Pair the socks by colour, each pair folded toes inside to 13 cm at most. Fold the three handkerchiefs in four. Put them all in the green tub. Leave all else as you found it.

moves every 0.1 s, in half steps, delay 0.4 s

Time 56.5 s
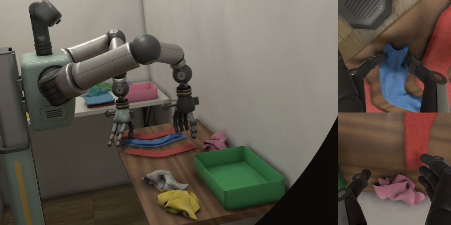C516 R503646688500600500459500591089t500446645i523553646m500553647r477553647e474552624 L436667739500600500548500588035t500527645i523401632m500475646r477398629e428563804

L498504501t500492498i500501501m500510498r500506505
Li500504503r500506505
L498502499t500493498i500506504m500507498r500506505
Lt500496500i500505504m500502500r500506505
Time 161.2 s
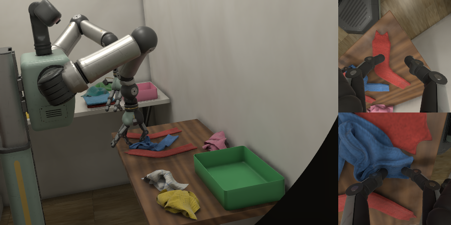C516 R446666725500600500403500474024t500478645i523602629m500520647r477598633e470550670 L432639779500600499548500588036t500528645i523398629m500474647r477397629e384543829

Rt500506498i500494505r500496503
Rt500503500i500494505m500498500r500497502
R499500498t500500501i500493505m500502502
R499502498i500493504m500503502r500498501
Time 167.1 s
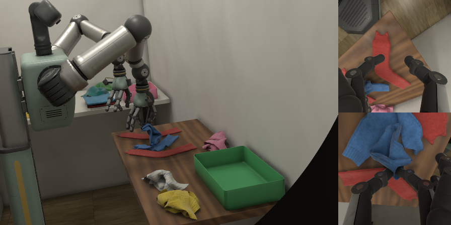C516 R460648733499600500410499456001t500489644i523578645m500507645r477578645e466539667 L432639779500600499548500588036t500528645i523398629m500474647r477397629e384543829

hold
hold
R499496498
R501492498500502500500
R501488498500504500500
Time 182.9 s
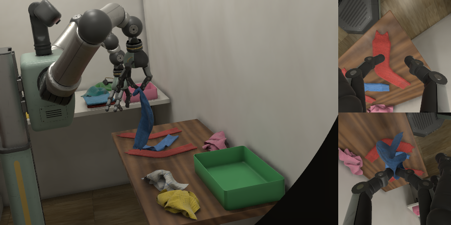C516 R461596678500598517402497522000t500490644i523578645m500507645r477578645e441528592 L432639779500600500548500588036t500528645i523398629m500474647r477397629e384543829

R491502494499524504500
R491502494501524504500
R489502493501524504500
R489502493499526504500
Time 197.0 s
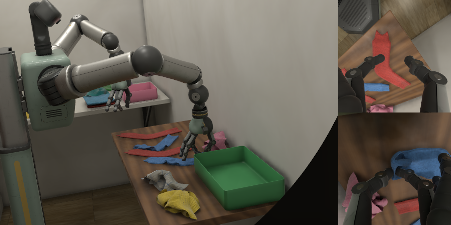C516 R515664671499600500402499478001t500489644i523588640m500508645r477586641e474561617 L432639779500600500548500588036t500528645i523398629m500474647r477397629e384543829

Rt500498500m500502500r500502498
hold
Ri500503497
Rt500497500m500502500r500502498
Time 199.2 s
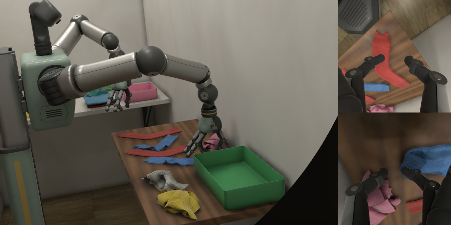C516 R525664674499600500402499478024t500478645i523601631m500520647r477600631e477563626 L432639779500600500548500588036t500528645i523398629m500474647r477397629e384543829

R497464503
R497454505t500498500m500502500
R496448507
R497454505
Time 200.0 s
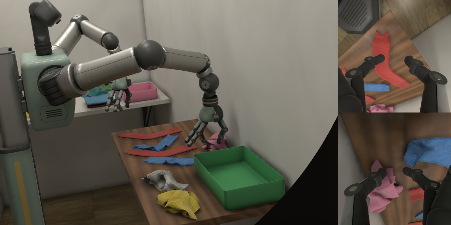C516 R526652676499600500402499478029t500476645i523601631m500523647r477601631e476557627 L432639779500600499548500588036t500528645i523398629m500474647r477397629e384543829

hold
R494498498t500499500m500501500 L502498484
R491498496t500498500 L508498469
R490498491t500498500m500502500 L511498457e540482475
R488498491500502500500m500501500 L514498454t500499500m500501500e542482472
R486498492t500498500m500502500 L515500450e547486469
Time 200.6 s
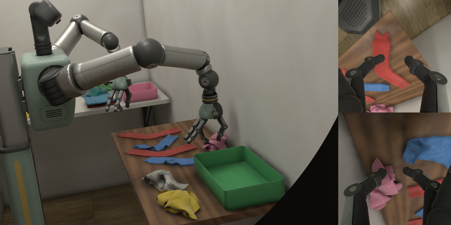C516 R526652676499600500402499478029t500476645i523601631m500523647r477601631e476556627 L432639779500600499548500588036t500528645i523398629m500474647r477397629e385543829

R484498492t500499500 L516500446500498500500e550488467
R484496492t500497500m500503500 L517500444e553490462
R484496492500502500500t500499500m500501500 L518500440t500499500m500501500e554490460
R484498490t500496500m500504500 L518500439e552492458
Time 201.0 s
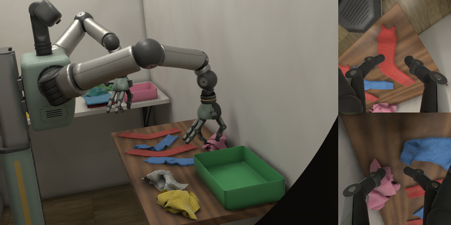C516 R524652675499600500402499479033t500474645i523601631m500524647r477601631e475556624 L435639770500600500548500588035t500527645i523398629m500474647r477397629e394539823

R484498490500502500500t500499500m500501500 L520500437e553494454
R484498492t500496500m500504500 L521502435498498499500e552496451
R484498492500502500500t500499500m500501500 L520502433
R484498492t500496500m500504500 L520502433t500499500m500501500
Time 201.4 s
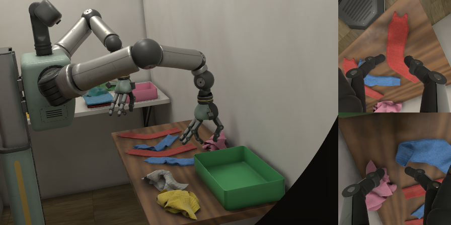C516 R521651673499600500402499480037t500472645i523601631m500527647r477601631e474556620 L439639757500600500547500588034t500527645i523398629m500475647r477397629e405536814

R486498492500502500500t500499500m500501500 L520502431
R487498495t500496500m500504500 L521504433500498500500t500496499i500501501m500505499r500501501
R489498495500502500500t500499500m500501500 L521504433t500498500i500499500m500501500r500501500e540502440
R491498496500502500500t500495500m500504500 L521504435t500497499i500501501m500504499e535502443
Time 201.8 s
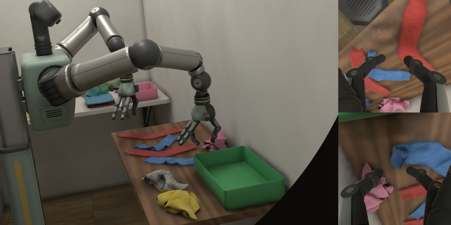C516 R518651671499600500402499481042t500469645i523601631m500530647r477601631e473555617 L444640743500600500547500588033t500526645i523398629m500476647r477397629e416536802

R493498496500502500500t500498500m500501500 L519504437t500501500i500499500m500499500r500499499e533506445
Rt500495500m500504500 L518506439499498498500t500500501r500498498e531510444
R496498499t500495500m500505500 L520508439t500501500m500499500r500496497e529510445
Rm500504500 L519506441498498499500t500497499i500502501m500505499r500498498
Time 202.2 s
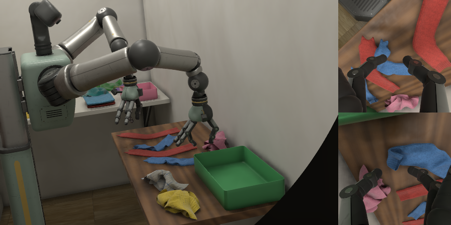C516 R516651669499600500402499483048t500467645i523601631m500532647r477601631e472556615 L449641728499600500546500589028t500524645i523397629m500478646r477399631e425536789

R498500499 L517506442t500499500i500500499m500500501r500497497
L516508448500498500500t500498500i500499499m500501500r500499499
R498502499 L515508450t500495499i500499499m500505499r500504503
R496502501 L515508452t500500501i500496496m500501500r500499499
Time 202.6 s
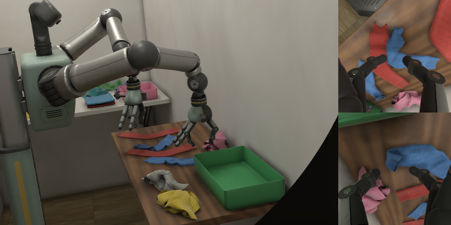C516 R515651669499600500401499483058t500462645i523601631m500537647r477601631e472556614 L454643713500600500545500589027t500524645i523399631m500479646r477399631e431538777

R496502501 L514508456t500500501m500499501
R498502501 L513510460498498499500i500497498
R498504499 L512510462m500499500
R498504499 L511510466i500496496
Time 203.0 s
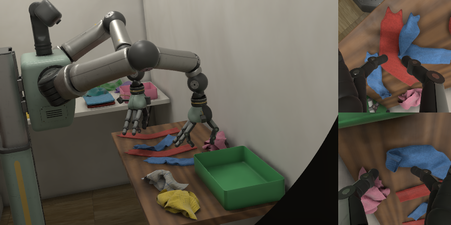C516 R515652669499600500401499483059t500461645i523601631m500538647r477601631e472556614 L458645703500600500544500590021t500521644i523402633m500482646r477400631e435541765

R498506501 L510508470501498498500t500499500e503506464
R498506501 L507510473i500498498
R496506501 L506510477
R498508501e502500507 L507512481
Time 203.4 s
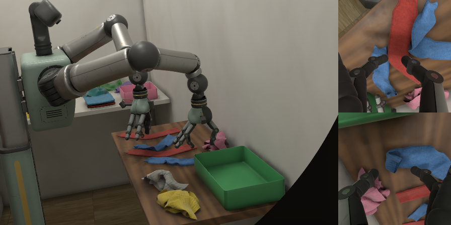C516 R515653668499600500401499483059t500461645i523601631m500538647r477601631e472557614 L461647693499600499543501590023t500522645i523399631m500481646r477398629e437544757

R498510501 L506514483500498500500
R498510501 L505516483
R498512499 L505518483
R498512499 L504520485498498499500
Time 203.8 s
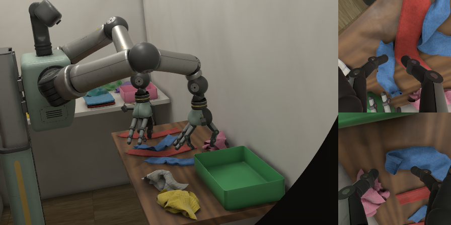C516 R515655668499600500401499483059t500461645i523601631m500538647r477601631e472557614 L463650688500600500542500591023t500521645i523398629m500481646r477398629e438546751

R498510501 L504522486
R497510503 L503522488
R498512501 L503520488
R496512501 L501520490501498498500
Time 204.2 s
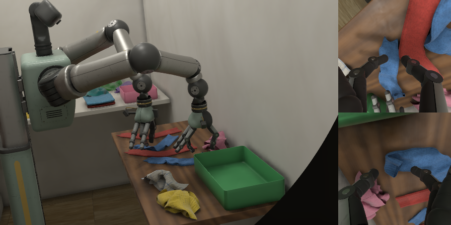C516 R515658668499600500401499483059t500461645i523601631m500538647r477601631e473558615 L465654683500600500541500591022t500521645i523398629m500481646r477398629e439549746

R496512501 L502520494
R498510501 L501520496
R500510500 L501518496
R498510501 L501516498
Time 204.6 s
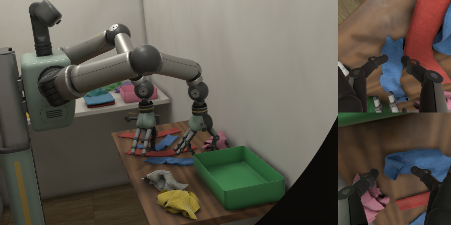C516 R515661668499600500401499483059t500461645i523601631m500538647r477601631e473560615 L466659681500600499540501591022t500521645i523398629m500481646r477398629e440553743

R496508501 L499514498500498500500
R498506501 L498514499
R498506501 L498512499
hold
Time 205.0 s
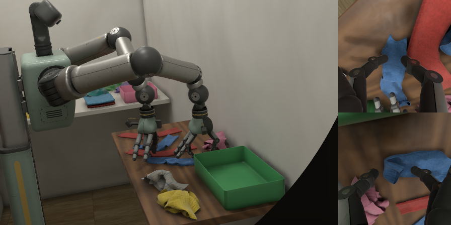C516 R515664668499600500401499483059t500461645i523601631m500538647r477601631e474561615 L467663680500600500540500592022t500521645i523398629m500481646r477398629e441556741

L498500501
hold
hold
hold
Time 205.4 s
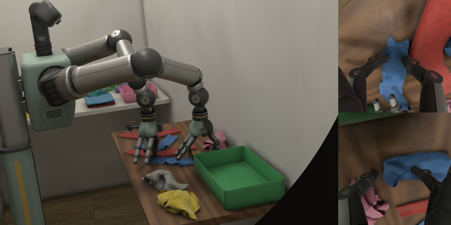C516 R515666669499600500401499483059t500461645i523601631m500538647r477601631e474562615 L467666679500600500539500592022t500521645i523398629m500481646r477398629e441558740

hold
L497498503
hold
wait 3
L498500501
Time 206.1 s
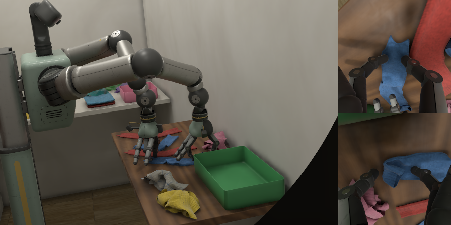C516 R515666669499600500401499483059t500461645i523601631m500538647r477601631e474562615 L467666680500600500539500592022t500521645i523398629m500481646r477398629e441558741

hold
L498502501
L498502501
L498502501
hold
L498502501
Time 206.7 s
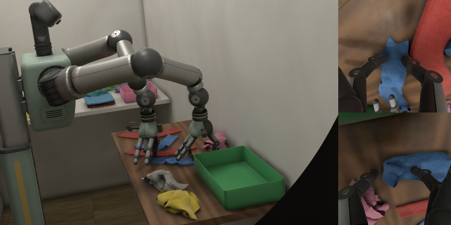C516 R515666669499600500401499483059t500461645i523601631m500538647r477601631e474562615 L467666680500600500539500592022t500521645i523398629m500481646r477398629e441558741

hold
hold
hold
L496498501
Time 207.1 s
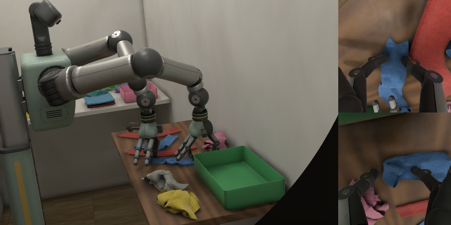C516 R515666669499600500401499483059t500461645i523601631m500538647r477601631e474562615 L467667680500600500539500592022t500521645i523398629m500481646r477398629e441559741

R499498502 L494498498
R501500504 L492498498t500500499
R500500506 L492498498
R501500504 L492498500
R503500505t500501500m500499500 L490498499
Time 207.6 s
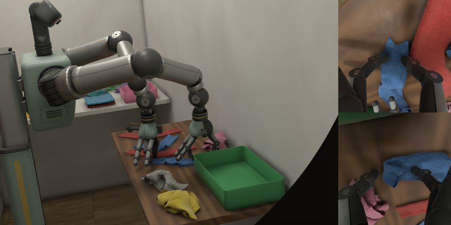C516 R515666669499600500401499483059t500461645i523601631m500538647r477601631e474562616 L466667680500600500539500592022t500521645i523398629m500481646r477398629e441559741

R505498505 L490500497
R505498505i500502498r500502498 L488500497t500497499i500502502m500505498r500502502
R505498503t500504499i500501499m500494499r500501499 L488498497t500494498i500506505m500509497r500506505
R507498504t500501500m500498500r500502498 L488498497i500506505
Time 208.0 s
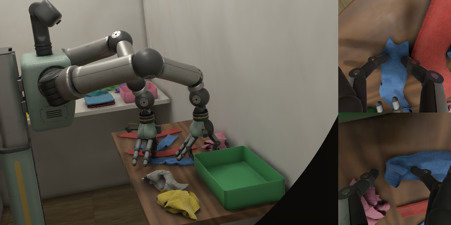C516 R516666670499600500401499483059t500461645i523601631m500537647r477601631e475563617 L465667679500600500539500592022t500521644i523398629m500481646r477398629e441559741

R507498506t500503500m500496500r500502498 L488498497t500496499i500506505r500506505
R507498506t500501500m500500501 L488498499t500498500i500506505m500502500r500506505
R509496504t500501500i500504497m500501500r500503497 L488498499t500500501i500507505m500499501r500507505
R511496505t500501500i500503498m500499500r500502498 L488498497m500498502
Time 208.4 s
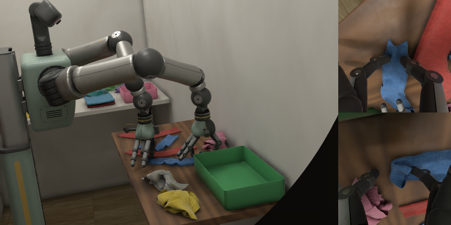C516 R518666670499600500401499483053t500463645i523600631m500534646r477600631e475563619 L463667678500600500539500592011t500517643i523402633m500488644r477402633e441559740

R511498507t500503500m500495499 L486498496t500501501i500501501m500497502r500501501
R511498507t500506499i500497502m500490498r500499500 L488498497i500499499r500499499
R509498504t500502500i500500499m500499500r500503497 L488498497i500497498r500497498
R509498504t500501500i500502498 L488500497i500494495r500496497
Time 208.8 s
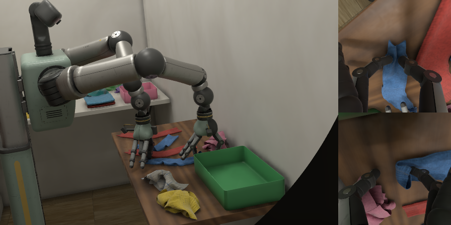C516 R520666671499600500401499483052t500464645i523602630m500534647r477600631e476563621 L461667677500600500539500592010t500516643i523409639m500488644r477409638e441559740

R511498505i500502498 L490500497r500495496
R511496505t500501500m500501500r500503498 L490498497i500492494r500496497
R509498504i500503498 L490498499i500494495m500499501r500497497
R507498504i500505495m500499500r500504497 L492498500i500495496r500497498
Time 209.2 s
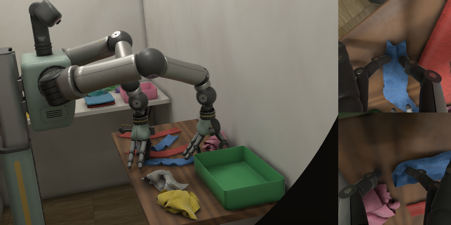C516 R523666672499600500401499483045t500467645i523598633m500530646r477598633e477564623 L459667676500600500539500592012t500516644i523408638m500486646r477407637e441559740

R505498503t500502500i500505496m500496500r500502498 L494498500m500499500
R503498503t500505499i500499501m500491498r500499501 L494498498t500500501i500497497
R501498502t500501500i500502499m500501500r500502498 Li500498498r500498498
Rr500503497
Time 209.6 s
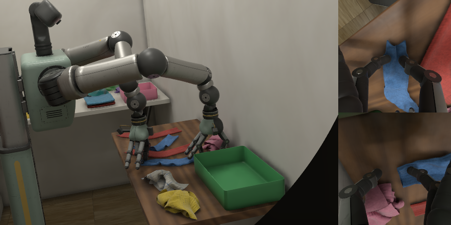C516 R526666673499600500401499483045t500467645i523599632m500531646r477601631e477564626 L458667676500600500539500592013t500516644i523403634m500485646r477402633e441559740

hold
Ri500502498
Rr500503497
hold
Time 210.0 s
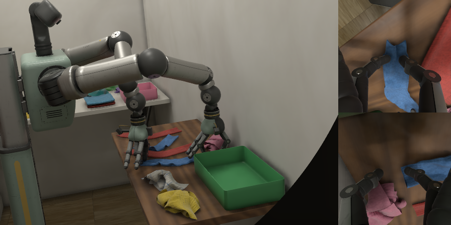C516 R527666673499600500401499483041t500470644i523601631m500528646r477601631e477564626 L457667676500600500539500592014t500517645i523402633m500485646r477401632e441559739

R498494501 L498496501
R498488501 L498492501
R496484501 L498490501
R496482501 L498488501
R498480501m500499500 L498486501t500504500i500496496m500496501r500496496
R498478501 L497484503
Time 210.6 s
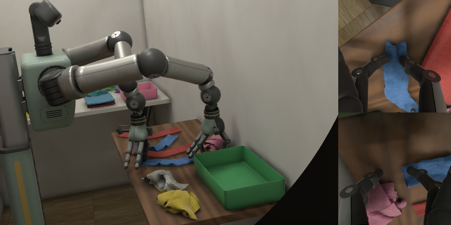C516 R527666673499600500401499483043t500469645i523601631m500530646r477600631e477564626 L457667676500600500539500592014t500517645i523402633m500485646r477402633e441559739

R496476501 L497482503r500497498
R495476503 L497482503t500502500m500498500
R495476503 L495482503r500496496
R493476502 L495482503t500501500i500496496
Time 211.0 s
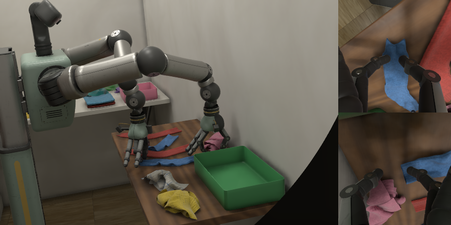C516 R526662673499600500401499483043t500469645i523601631m500530646r477600631e477562626 L457665676500600500539500592017t500518645i523402633m500483646r477402633e441557740

R493474502e497482505 L497482503
R493474502 L497482505
R493474502t500501500i500502498m500498500r500502498 L497484505t500501500
R493476504t500504500i500500499m500493499r500501499 L497486505i500496497
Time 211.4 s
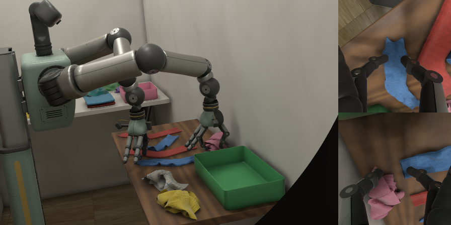C516 R526657674499600500401499483042t500469645i523601631m500529646r477600631e476559625 L457661676500600500539500592022t500520645i523403634m500481647r477399631e440555741

R493478504t500501500i500502498m500498500r500502498 L497488505
R493482504i500504496m500501500r500504496 L497490505
R493484504i500504496r500504496 L496490507500502500500i500496496m500499500
R491488504i500504496 L495492511e498490508
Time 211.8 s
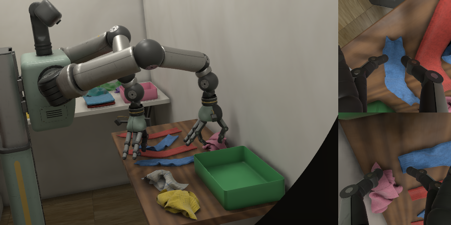C516 R525652674499600500401499483039t500470645i523600631m500527646r477600632e475556625 L457657677500600500539500592023t500521645i523403634m500481647r477398629e440553743

R490494508500504500500 L496492514500502500500i500496497e497490510
R489498510500508500500 L495492517i500497498e498492514
R486498515500508500500t500501500i500503497m500498500r500503497 L493494519500502500500t500501500i500497497m500499500
R482498522500510500500t500505499i500501499m500493498r500501499 L492494523500504500500
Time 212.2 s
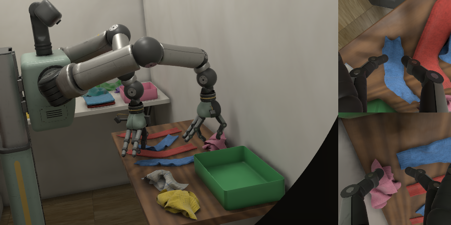C516 R524649675499600500401499483039t500471645i523600632m500527646r477599632e474554625 L456656678500600500540500592024t500522645i523400632m500480647r477398629e440551744

R476500529500512500500t500501500i500503497m500499500r500503497 L493494525i500498498
R473500534500512500500i500502498r500503498 L494494530
R471500540500510500500 L494494531500502500500t500501500
R469498546500510500500m500501501r500504496 L493494533500504500500
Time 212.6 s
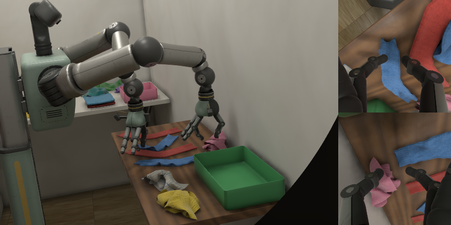C516 R522648677499600500401499488038t500471645i523599632m500527646r477599632e475554625 L456655682500600500541500591025t500522645i523399631m500479647r477398629e439549748

R467500549500512500500i500505495 L493494535
R463500554500512500500 L492494537500502500500
R461500556500512500500t500501500m500498499 L492494537500502500500m500499500
R460500560500512500500t500504499i500503497m500492498r500498502e503496544 L492494539500502500500
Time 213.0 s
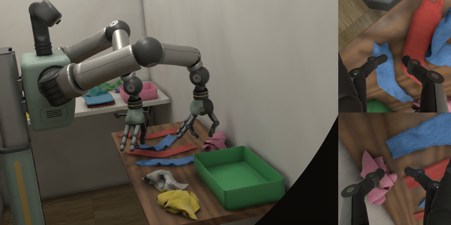C516 R516649686499600500400499498036t500472644i523597634m500526646r477601631e475555628 L455654689500600500543500590026t500523645i523399631m500479647r477398629e439548754

R461502562500512500500t500500501i500505496m500499500r500501500e500490548 L492494539500504500500t500501500
R461500564500510500500t500503499i500504497m500495499r500498502 L492496539
R459502564500510500500t500500501m500503501r500500499 L492496539500502500500
R459502562500512500500i500503497r500501499 L494496540500502500500e490490532
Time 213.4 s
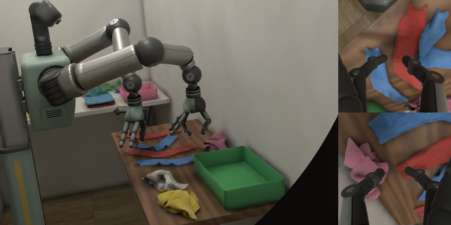C516 R509649696499600500400499506035t500472644i523598633m500525646r477602629e476555635 L454653696500600500544500590027t500523645i523399631m500479647r477398629e438547762

R460502560500512500500m500503501r500504496 L494496538500502500500m500499500
R462502558500512500500r500504496e494496554 L493496535500502500500
R465502555500510500500e490488553 L493496533500504500500
R467502554500510500500r500504496e491494549 L494496531
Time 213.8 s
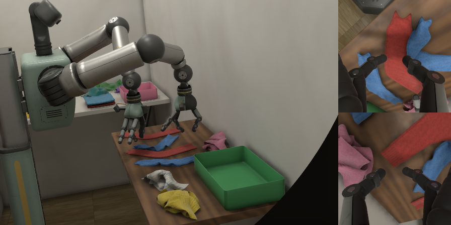C516 R501650710499600500401499514031t500474645i523601631m500523646r477599632e477555646 L453652704500600499546501589028t500524645i523399631m500478647r477398629e436545770

R469502548502512501500t500501500m500499500r500502498e495508542 L495498528t500501500m500499500
R470504544502512501500e494508538 L495498526500502500500
R474504537500510500500e495510536 L494498521
R477504531500510500500 L495498519501502498500
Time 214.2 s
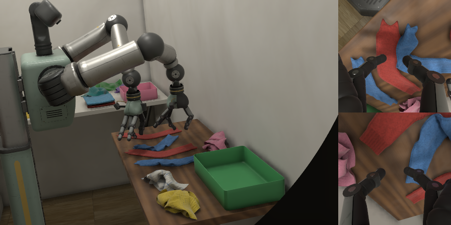C516 R494651722499600500403499523033t500474645i523602629m500525647r477600632e475554656 L452651712500600499548501588029t500524645i523399631m500477647r477398629e434544776

R483504527500510500500t500501500 L496498515502504499500t500501500
R486502521500510500500r500503498 L497498512
R488504515500508500500 L498498508500502500500
R492504508501508498500r500504496 L498500506
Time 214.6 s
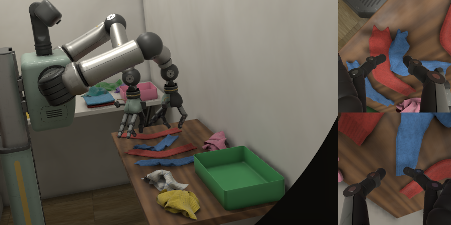C516 R488652731499600500405499531032t500474645i523603629m500524647r477599633e474556664 L451651717500600499549501587030t500525645i523399631m500477647r477398629e433543781

R492506506501506498500m500499500 L499502504500502500500
R495506505500504500500 L497502503
R495508503 L498504501500502500500
R495510503500502500500 L498506501
